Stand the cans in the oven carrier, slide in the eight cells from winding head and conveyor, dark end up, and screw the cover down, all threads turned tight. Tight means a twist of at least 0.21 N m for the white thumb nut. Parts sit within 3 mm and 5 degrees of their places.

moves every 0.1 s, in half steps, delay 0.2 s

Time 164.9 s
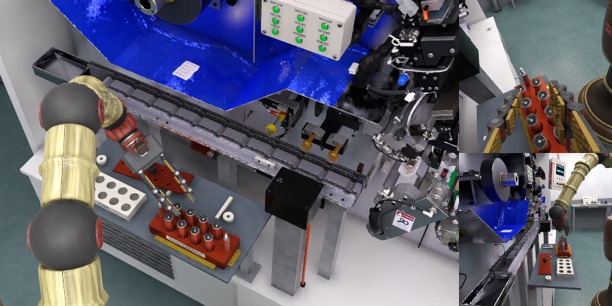C551 R461819473555565448420522443044e428701433

R464500567542538514500
R465508565544538513500
R464512567544538515500
R463520566544538515500
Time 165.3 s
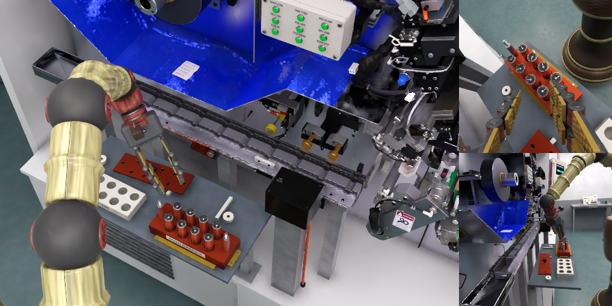C551 R454819489534584458407526476044e432698432

R465528565544538515500
R465532565544538515500
R467534564544538513500
R469536559544538513500
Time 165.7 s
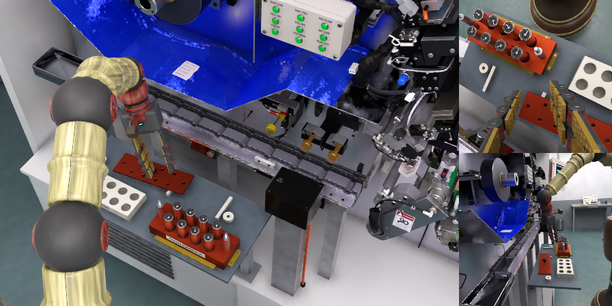C551 R446825504516597480402519511044e434697430

R472542551542536514500
R482548537529522508500
R491550521
R497534510
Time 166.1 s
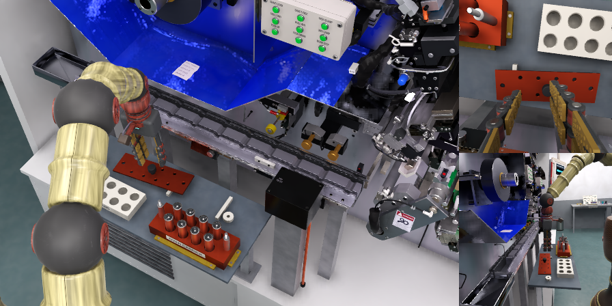C551 R440834516505600506409502540044e435699430

R498512501503500501500
hold
hold
R500496496
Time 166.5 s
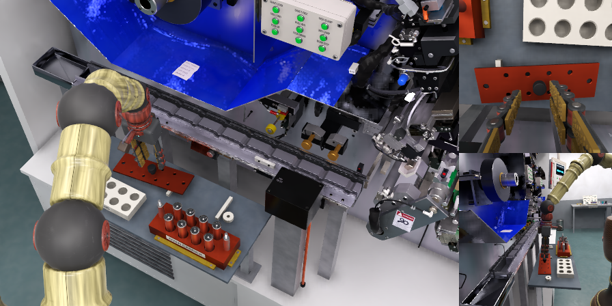C551 R439840519505599509409501542044e435702432

hold
hold
R501498497
hold
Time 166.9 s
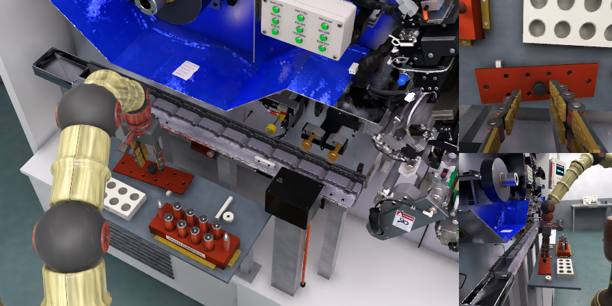C551 R439840519505599509409500542044e435702432

hold
hold
R494508502498500494500
R489520504496502489500
R491528504496502491500
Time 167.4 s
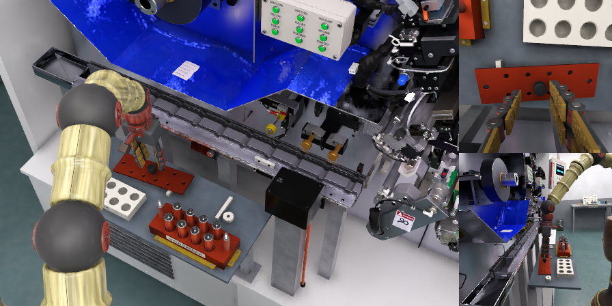C551 R439840519505599509409501542044e434703433

R498528501499500496460
R504526499500500500460
R504522499501500502460
R501512497
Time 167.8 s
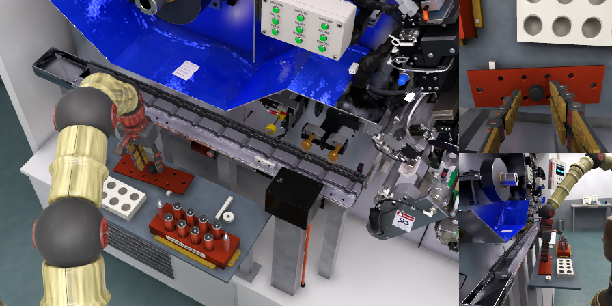C551 R438847520510599507410507542044e432709436

R499502498502500499460
hold
hold
hold
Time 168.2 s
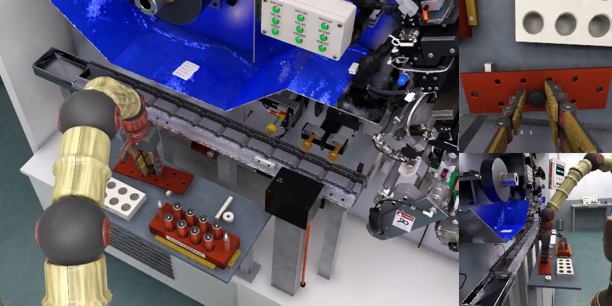C551 R438850520510599507410506542023e432710436

hold
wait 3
R500492496
hold
R499492498
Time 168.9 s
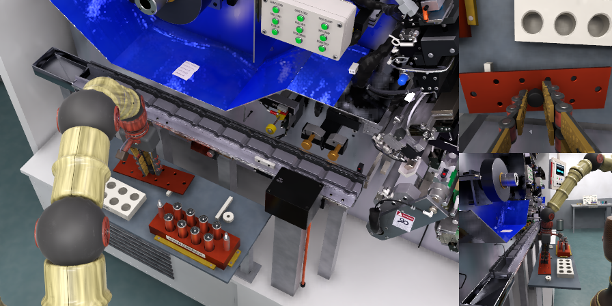C551 R438850520510599507410506542022e432710436

hold
hold
R500470496
R503442492
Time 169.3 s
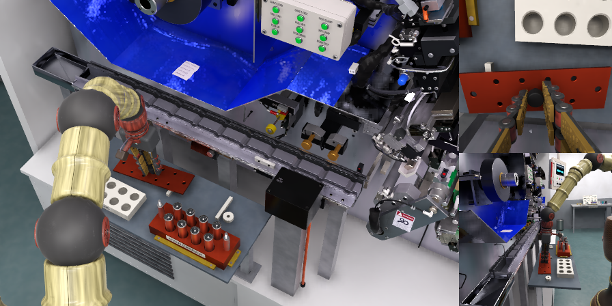C551 R438850520510599507410506542022e432710436

R513412478501502502500
R523400459501504502500
R532394443501506502500
R539404429499506503500
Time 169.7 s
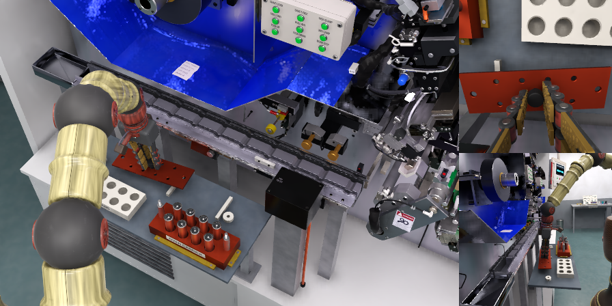C551 R440837517509599508410505543022e434697429

R551432414499504503500
R560462400499504503500
R563484390499506503500
R563490390499506503500
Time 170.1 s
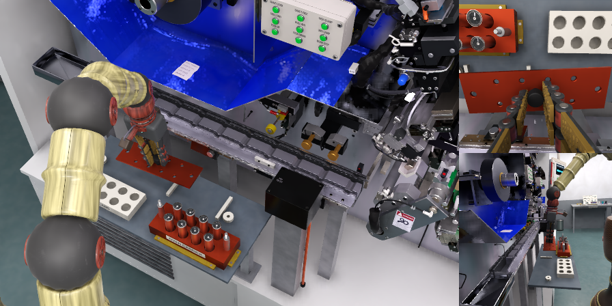C551 R449820501508599509411503546022e440681413

R562494388499504503500
R562498393500504500500
R550508412500504500500
R534516438
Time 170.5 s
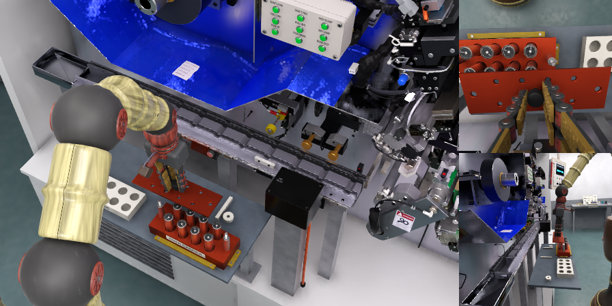C551 R463819478506599510413500549022e446673399

R518512468
hold
hold
hold
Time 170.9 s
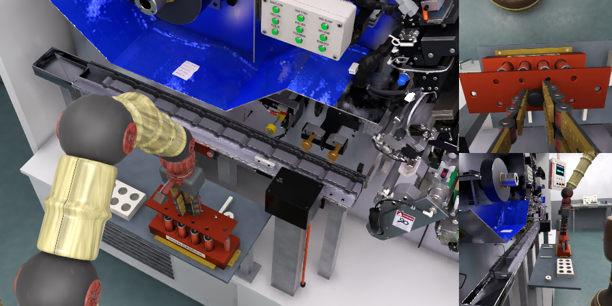C551 R470823467506599509414500550022e448672396

hold
R501498497
R501504497
R501506497
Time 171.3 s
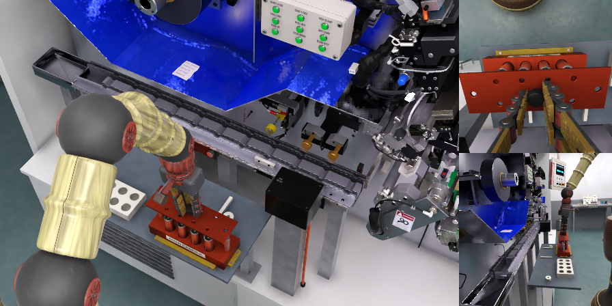C551 R470822467506599509414500550022e448672396

R501506497501500502500
R499506498
R499506498
R501504497
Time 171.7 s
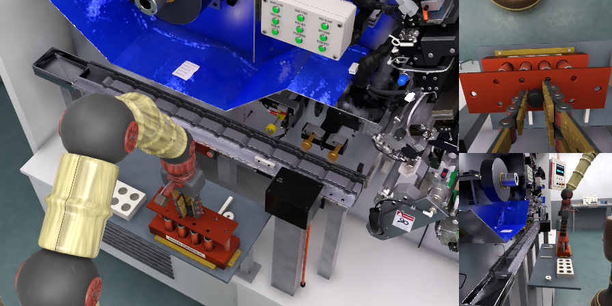C551 R470825467505599509414500550022e449674398

R501504497
R500504496
R499506496
R499506496
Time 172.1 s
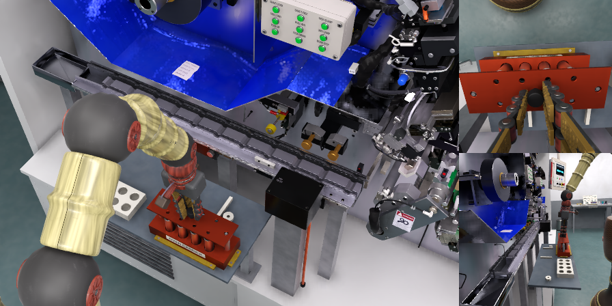C551 R470827467505599509414500550022e450675399

R499506498
R501506497
R500506496
hold
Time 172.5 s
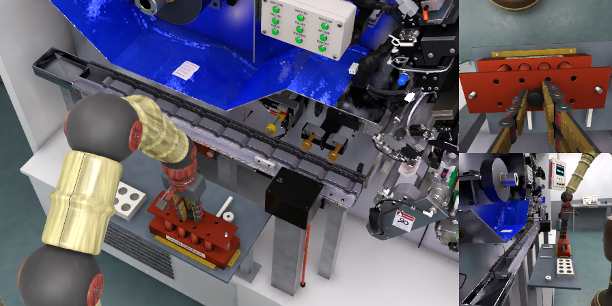C551 R470829467505599509414500550022e450676400

hold
hold
R499496498500500500522
hold
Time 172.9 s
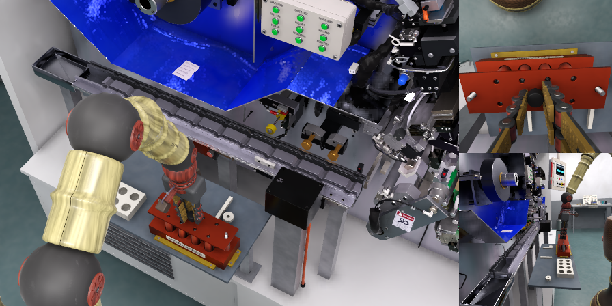C551 R470830467505599509414500550022e450676401

hold
hold
hold
hold
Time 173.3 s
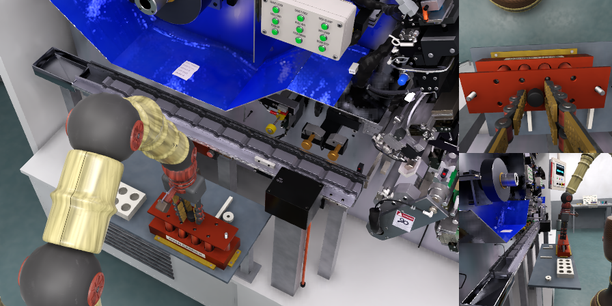C551 R470830467505599509414500550037e450677401

R501494497500506500500
R502474499499528503500
R508454503499556503500
R528444517500582504500
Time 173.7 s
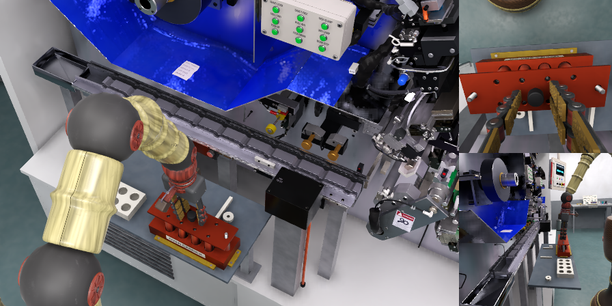C551 R470828467505600508418499558044e450676400

R548450531498600507497
R560474539498608507500
R557506536498610505500
R548540531500610504500
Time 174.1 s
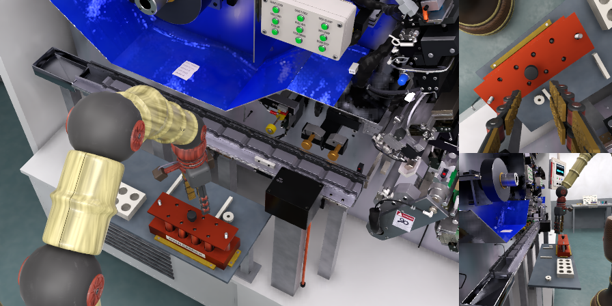C551 R479819473504600504476497597044e453675401

R540562527501610504500
R535576523500610504500
R531578520500602504500
R521574511501564502500
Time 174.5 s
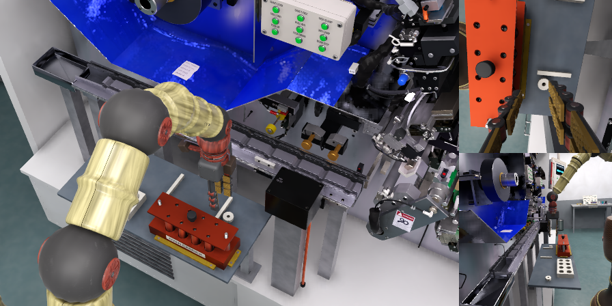C551 R489832480501600499556500583041e461687412

R510562503
R502534499504502499500
R499508498
hold
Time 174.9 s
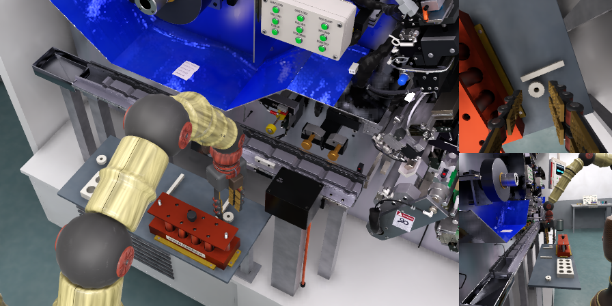C551 R492846482499600499577501564041e466697419

hold
hold
hold
hold
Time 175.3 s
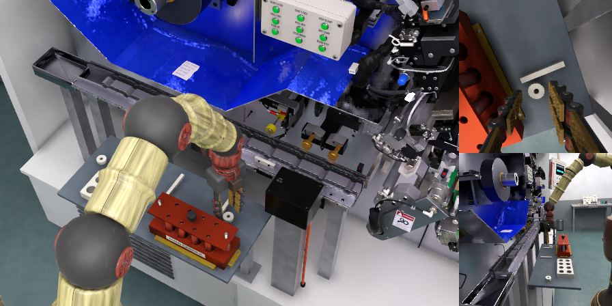C551 R492846482500600500577500564041e466697419

R499498498
hold
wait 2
R502512495
R504528494500500500460
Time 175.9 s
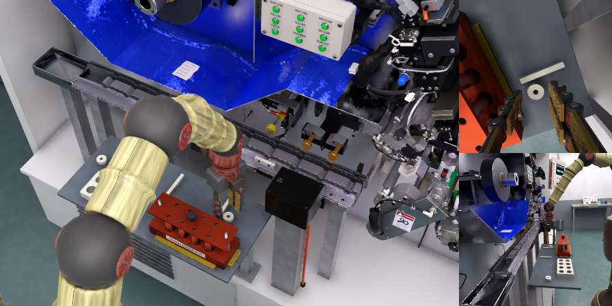C551 R492846482500600500577500564041e466697419

R503534492
R501526497
R499514496
hold
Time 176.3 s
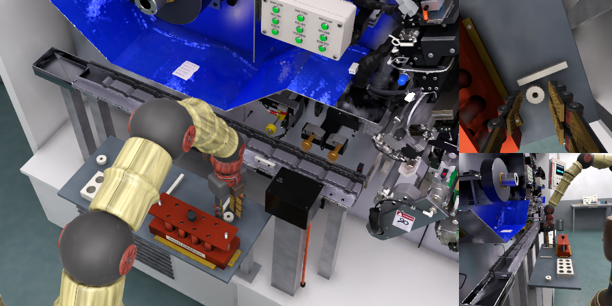C551 R493853482499600499577501564041e467701421

hold
hold
hold
hold
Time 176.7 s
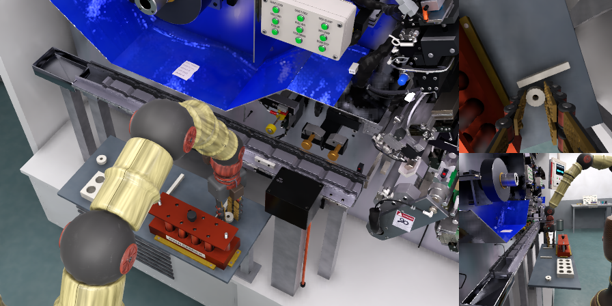C551 R492853481500600500577500564027e467702421

hold
hold
hold
R501494497
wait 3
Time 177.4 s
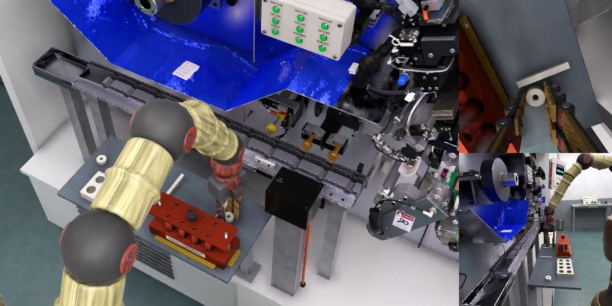C551 R492853482500600500577500564027e467701421

R499470496500496500500
R500442494500486500500
R500430489502454499500
R501436480500422500500
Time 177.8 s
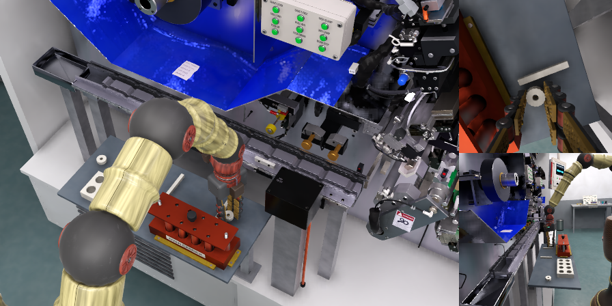C551 R493847481500600500573500568027e466697419

R500440478498408501500
R501440480498406501500
R502440478498406501500
R501442476499406503500
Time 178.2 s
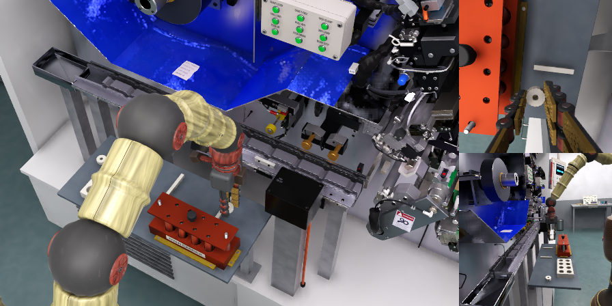C551 R493835477501600500518500598027e464688412

R501452470499406503500
R502464461500406500500
R504480449500406500500
R506492442500410500500
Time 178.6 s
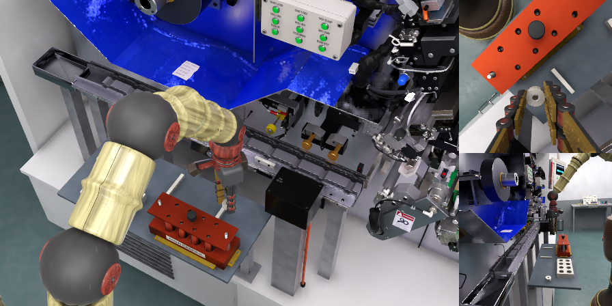C551 R493825471500600500450500586027e462680404

R504500443500434500500
R502502450498464501500
R501502470498484501500
R500498489
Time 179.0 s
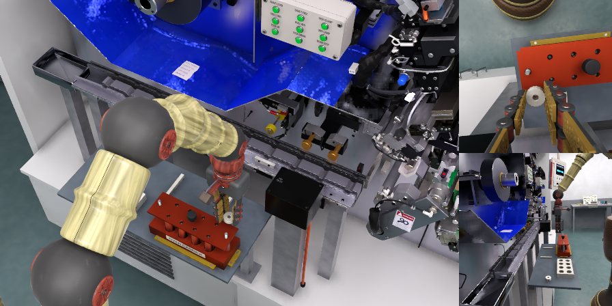C551 R494825460500600500415500552027e462676398

hold
R499496498
hold
R499498492
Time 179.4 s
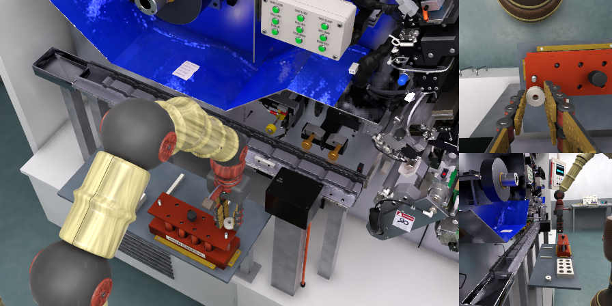C551 R494825459500600500413500550027e462676398

R496498489
R495498487
R495498487
R495498487
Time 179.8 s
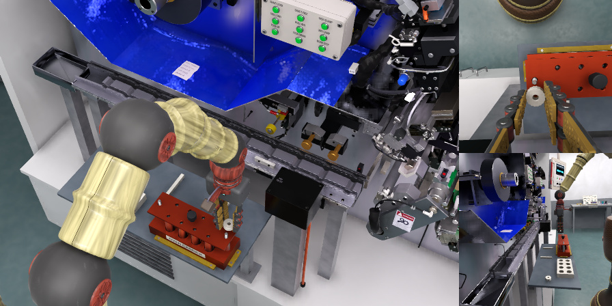C551 R493825457500600500413500550027e462676397

R496498489
R496498489
R496498489
R496500491
